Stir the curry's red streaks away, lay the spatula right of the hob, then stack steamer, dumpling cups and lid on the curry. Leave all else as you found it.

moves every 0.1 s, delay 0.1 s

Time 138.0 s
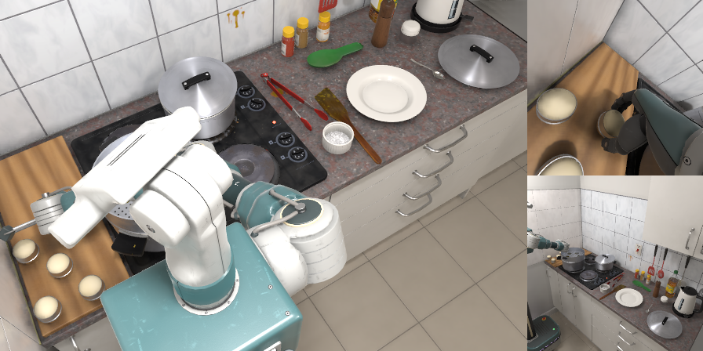C555 R376762395499600500453500588054t515512625i523581626m506580626r490540566l479539560e469694387

Rt500504500i500495500m500495500
Rt500499500i500495500m500499500
Ri500495500
Rt500503499i500499499m500498499l500500499
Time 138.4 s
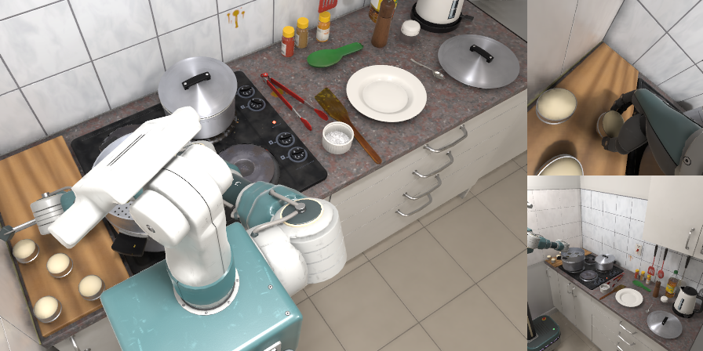C555 R376762396499600500453500588051t515511625i524576626m506578626r490540566l479539560e469694387

Rt500510499i500498499m500495499r500500498l500500498
Rt501514498i500496499m500494498r500500497l501500497
R500499499t501513499r500500497
Ri499494500m500493499r500500497l501501497
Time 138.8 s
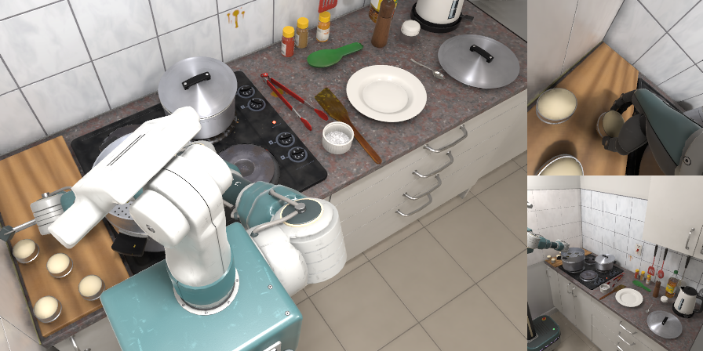C555 R376762396500600500453500588048t515514624i524577625m506577625r490540563l479539557e469694387

Rr500500497
Rr500500497l500500498
Rr500500497l500500498
R501493499
